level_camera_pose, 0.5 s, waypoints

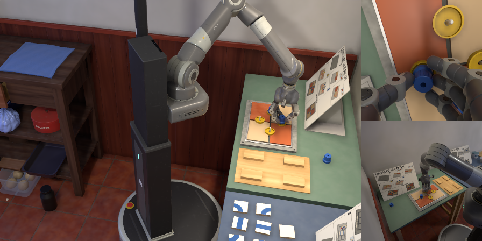R 505 1325 1675, 0 100 0, -90 0 43, 26, tips 0 -24 176, 30 16 178, 0 25 179, -30 17 178. Base. Camera 1390, 0 63 78, 100 -1 0
R626831669500600500410500543026t500500500i500500500m500500500r500500500 B500500500

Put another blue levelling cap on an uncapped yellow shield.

R626831669500600500409500542029t500498500i500502500m500503500r500502500
